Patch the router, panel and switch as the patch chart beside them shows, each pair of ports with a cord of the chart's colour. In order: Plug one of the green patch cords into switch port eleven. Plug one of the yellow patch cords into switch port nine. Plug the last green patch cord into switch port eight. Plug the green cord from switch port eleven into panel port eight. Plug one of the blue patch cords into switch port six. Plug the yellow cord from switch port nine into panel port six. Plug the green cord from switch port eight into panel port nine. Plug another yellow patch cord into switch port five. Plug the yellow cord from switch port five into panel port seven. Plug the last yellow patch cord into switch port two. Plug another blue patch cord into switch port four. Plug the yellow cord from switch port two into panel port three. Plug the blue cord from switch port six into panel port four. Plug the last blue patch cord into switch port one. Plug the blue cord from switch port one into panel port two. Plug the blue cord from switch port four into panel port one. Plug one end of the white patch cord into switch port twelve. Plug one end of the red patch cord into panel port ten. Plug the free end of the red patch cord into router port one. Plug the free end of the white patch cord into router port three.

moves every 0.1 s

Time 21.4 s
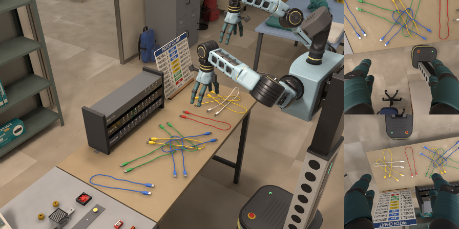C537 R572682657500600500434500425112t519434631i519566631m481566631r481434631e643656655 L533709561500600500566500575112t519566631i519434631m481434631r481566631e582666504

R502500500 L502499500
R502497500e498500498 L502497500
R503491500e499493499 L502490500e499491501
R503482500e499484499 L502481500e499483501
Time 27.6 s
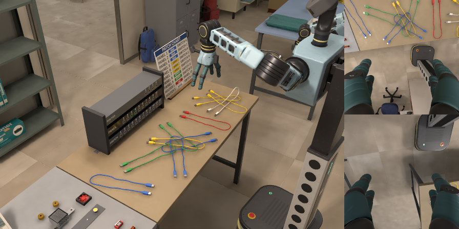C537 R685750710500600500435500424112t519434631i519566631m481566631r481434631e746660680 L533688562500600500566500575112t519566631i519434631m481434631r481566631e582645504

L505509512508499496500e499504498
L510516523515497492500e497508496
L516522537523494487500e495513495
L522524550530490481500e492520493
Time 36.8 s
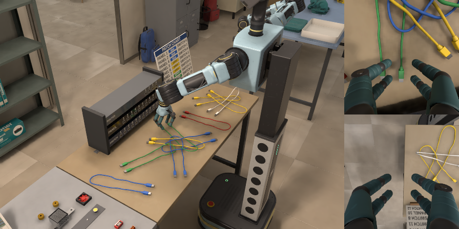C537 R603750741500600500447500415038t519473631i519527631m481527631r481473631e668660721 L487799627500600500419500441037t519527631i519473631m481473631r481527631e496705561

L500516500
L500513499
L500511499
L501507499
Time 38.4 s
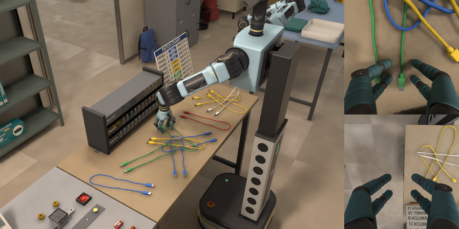C537 R603750741500600500447500415038t519473631i519527631m481527631r481473631e668660721 L487806627500600500419500441037t519527631i519474631m481474631r481526631e497708563

L500499499t500495500
Lt500495500i500505500m500505500r500495500
Lt500495500i500505500m500505500r500495500
L500500499t500495500i500505500m500505500r500495500
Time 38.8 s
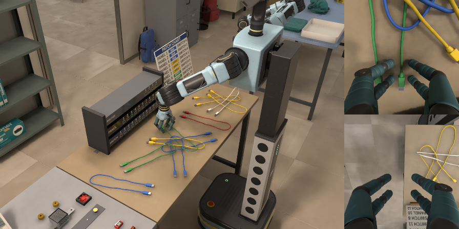C537 R603750741500600500447500415038t519473631i519527631m481527631r481473631e668660721 L487806627500600500419500441023t519519631i519480631m481480631r481520631e497708563

Lt500495500i500505500m500505500r500495500
Lt500495500i500505500m500505500r500495500
Lt500495500i500505500m500505500r500495500
Lt500495500i500505500m500505500r500495500
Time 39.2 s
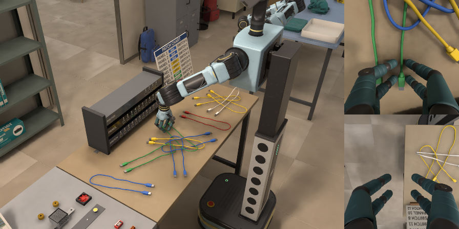C537 R603750741500600500447500415038t519473631i519527631m481527631r481473631e668660721 L486806627500600500419500441012t519513631i519485631m481485631r481514631e497708563

Lt500495500i500505500m500505500r500495500
Lt500495500i500505500m500500501r500499500
Lt500495500i500505500m500499500
Lt500495500i500505500
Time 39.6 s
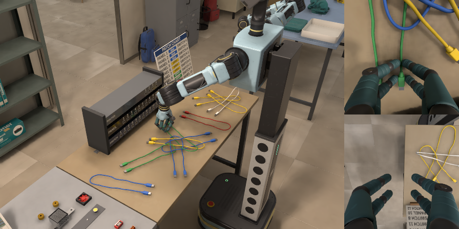C537 R603750741500600500447500415038t519473631i519527631m481527631r481473631e668660721 L486805627499600500419500441001t519508631i519490631m481485631r481514632e497708563

Lt500495500i500505500
Lt500494500i500505500
Lt500493499i500506499
Li500507499m500501500
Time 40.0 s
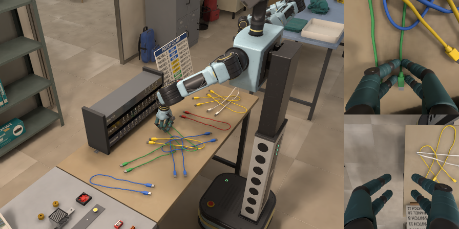C537 R603750741500600500447500415038t519473631i519527631m481527631r481473631e668660721 L486805627500600500419499441000t519506633i519490633m481484631r481514631e497708563

Lt500490495i500513494m500511496r500489496
Lt500478487i500531481m500529485r500471484
Lt500468477i500543464m500542470r500459469
Lt500466474i500546459m500543466r500457465
hold
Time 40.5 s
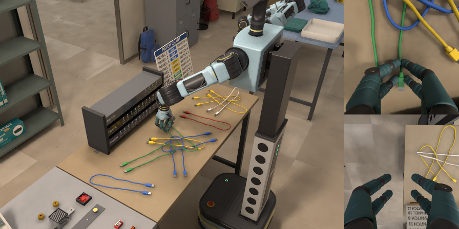C537 R603750741500600500447500415038t519473631i519527631m481527631r481473631e668660721 L486805627500600500419499441000t518505632i519491632m481488631r481511631e497708563

Li500545460
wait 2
L501499500
L503490503
L507478508501499500500
L515466519501492500500
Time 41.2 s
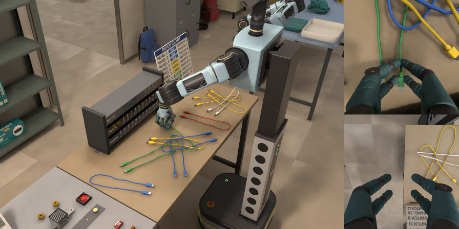C537 R603750741500600500447500415038t519473631i519527631m481527631r481473631e668660721 L488801629500600500420500440000t518505632i519491632m481488631r481511631e496707563

L523461530500484500500e494490513
L530460539500477500500e494493524
L532464541500475500500
L528471536500479500500
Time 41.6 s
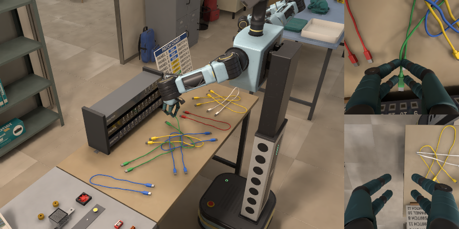C537 R603750741500600500447500415038t519473631i519527631m481527631r481473631e668660721 L497788642499600500438500422000t518505632i519491632m481488631r481511631e494705569

L521479527500485500500
L512488515
hold
hold
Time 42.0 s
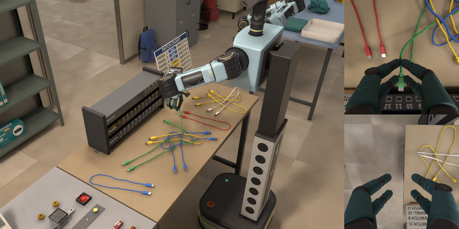C537 R603750741500600500447500415038t519473631i519527631m481527631r481473631e668660721 L501784647499600500446499416000t518505632i519491632m481488631r481511631e494705575

hold
hold
hold
hold
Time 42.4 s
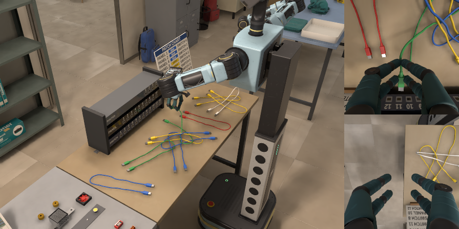C537 R603750741500600500447500415038t519473631i519527631m481527631r481473631e668660721 L501784647499600500445499416000t518505632i519491632m481488631r481511631e494705575

hold
hold
hold
L493504505
L484509512
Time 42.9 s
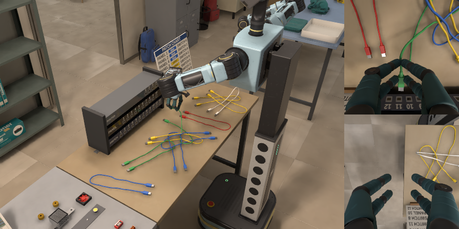C537 R603750741500600500447500415038t519473631i519527631m481527631r481473631e668660721 L500785648499600500445499416000t518505632i519491632m481488631r481511631e494705575

L473515521
L467519526501499500500
L468518525501499500500
L475514520
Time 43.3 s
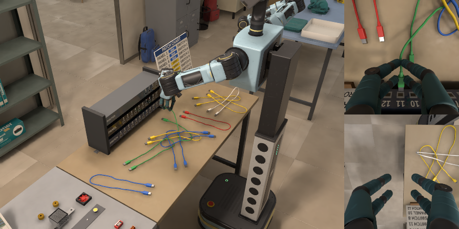C537 R603750741500600500447500415038t519473631i519527631m481527631r481473631e668660721 L491790656500600500446500416000t518505632i519491632m481488631r481511631e496708584

L485508511
hold
hold
hold
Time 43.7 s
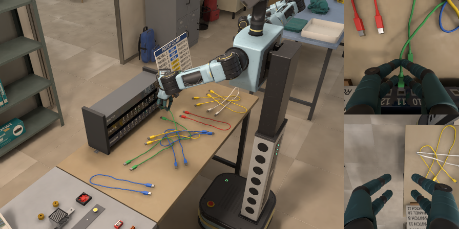C537 R603750741500600500447500415038t519473631i519527631m481527631r481473631e668659721 L487792659500600500446500416000t518505632i519491632m481488631r481511631e497709588

hold
hold
hold
hold
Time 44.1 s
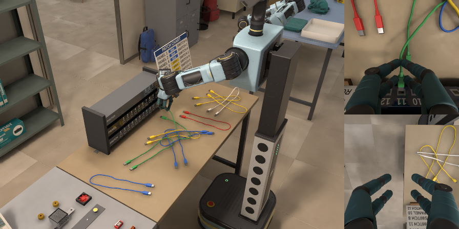C537 R603750741500600500447500415038t519473631i519527631m481527631r481473631e668660721 L487792659500600500446500416000t518505632i519491632m481488631r481511631e497709588

hold
hold
hold
hold
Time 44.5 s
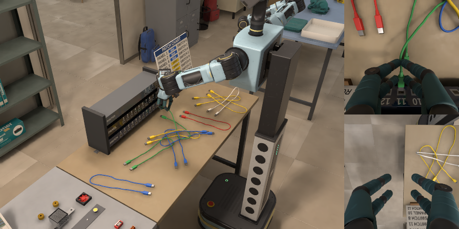C537 R603750741500600500447500415038t519473631i519527631m481527631r481473631e668660721 L487792659500600500446500416000t518505632i519491632m481488631r481511631e497709588

hold
L499500499
L497500500500501500500
L495500502
L493500503
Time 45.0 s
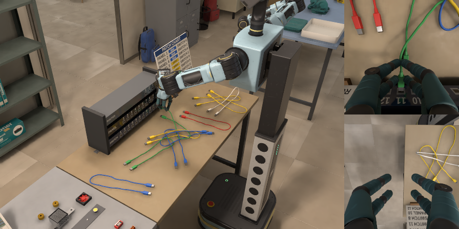C537 R603750741500600500447500415038t519473631i519527631m481527631r481473631e668660721 L486793659500600500445500416000t518505632i519491632m481488631r481511631e497709588

L492499505
L491498506
L490497506
L489497506
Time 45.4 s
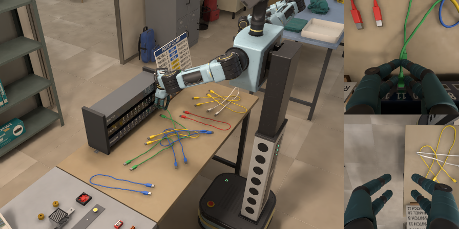C537 R603750741500600500447500415038t519473631i519527631m481527631r481473631e668660721 L483792661500600500445500416000t518505632i519492632m481488631r481511631e498709591

L490498505
L492499504
L496499501
L499498500
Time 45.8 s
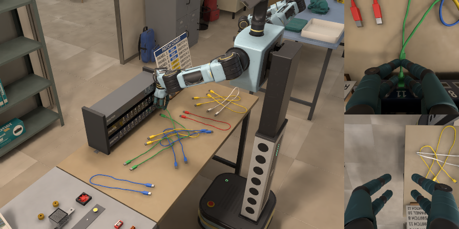C537 R603750741500600500447500415038t519473631i519527631m481527631r481473631e668660721 L482792662501600500445500416000t518505632i519492632m481488631r481511631e499709593

L499498499
hold
L499498500
hold
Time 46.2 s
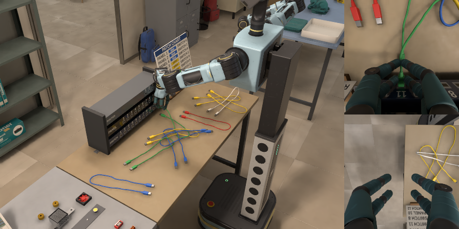C537 R603750741500600500447500415038t519473631i519527631m481527631r481473631e668660721 L482792662500600500445500416000t518505632i519492632m481488631r481511631e498709592

hold
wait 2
L499499499t500467475i500544461m500542467r500458466
L500497498t500478484i500534475m500532479r500468478
L503487492t500502496i500506493m500508495r500493495e493490489
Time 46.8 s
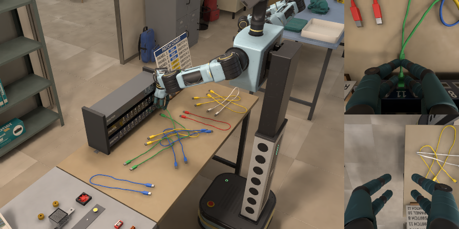C537 R603750741500600500447500415038t519473631i519527631m481527631r481473631e668660721 L482792662500600500445500416000t518505632i519492632m481488631r481511631e498709592

L506477482t500520499i500484499m500488500r500514500
L513475462500499500500t500522500i500479500m500485500r500517500
L519482442500494500500t500520501m500483501r500520502
L520496432500477500500t500508500i500489501m500491501r500510501
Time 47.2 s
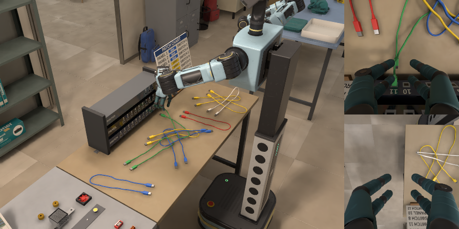C537 R603750742500600499447499415038t519473631i519527631m481527631r481473631e668659721 L486786652499600500447500415033t518526631i519476631m481476631r481524631e494705579

L514506432500457500500
L500513437500442499500
L485515442500436499500e509499454
L474518445500436499500e509498462
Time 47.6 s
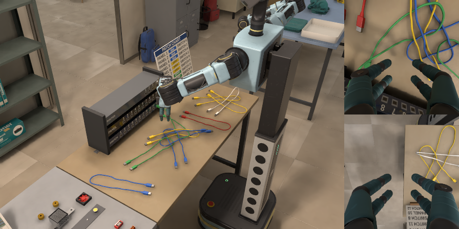C537 R603750741500600500447500415038t519473631i519527631m481527631r481473631e668660721 L487789630499600501503501400038t518528631i519473631m481473631r481527631e496705559

L470520448500441500500
L472522457500459500500
L477521469500478500500
L486514483
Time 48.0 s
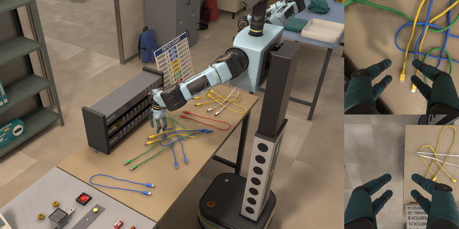C537 R603750741500600500447500415038t519473631i519527631m481527631r481473631e668660721 L478795616500600501553501415038t518528631i519473631m481473631r481527631e499705550

L494507493
hold
hold
hold
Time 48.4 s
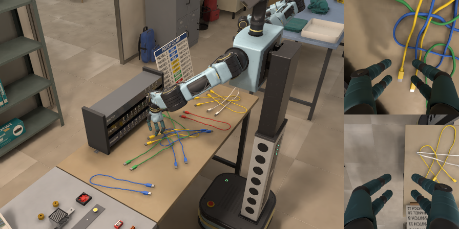C537 R603750741500600500447500415038t519473631i519527631m481527631r481473631e668660721 L475798613500600500556500417038t518528631i519473631m481473631r481527631e499705550

L500507498500508500500t500495500i500505500m500505500r500495500
L499515497500514500500
L499519497500513500500i500505500m500505500
L499518498t500495500i500505500m500505500r500495500
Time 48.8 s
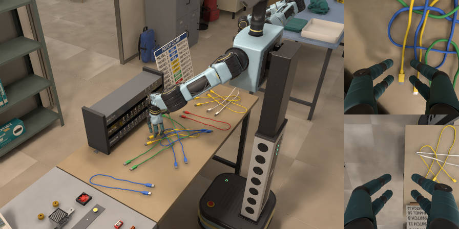C537 R603750741500600500447500415038t519473631i519527631m481527631r481473631e668660721 L475802612500600500546500411030t518523631i519477631m481477631r481523631e499707551

L500512499i500505500m500505500r500496500
L500507499t500496500i500505500m500505500r500496500
Lt500495500i500505500m500505500r500496500
Li500505500m500505500r500496500
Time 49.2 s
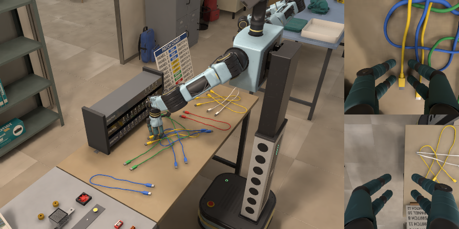C537 R603750741500600500447500415038t519473631i519527631m481527631r481473631e668660721 L475805612500600500545500411020t518518631i519482631m481482631r481519631e500708553

Lt500496500i500505500m500505500r500496500
Lt500495500i500505500m500505500r500496500
Li500505500m500505500r500496500
Lt500495500i500505500m500505500r500496500
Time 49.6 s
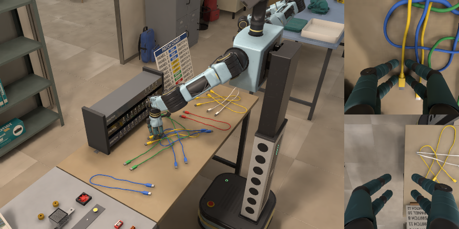C537 R603750741500600500447500415038t519473631i519527631m481527631r481473631e668660721 L475806612500600500545500411009t518513631i519488631m481487631r481515631e500708553

Lt500495500i500505500m500499500r500501500
Lt500495500i500505500m500499500r500501500
Lt500495500i500505500
Lt500494500i500506500
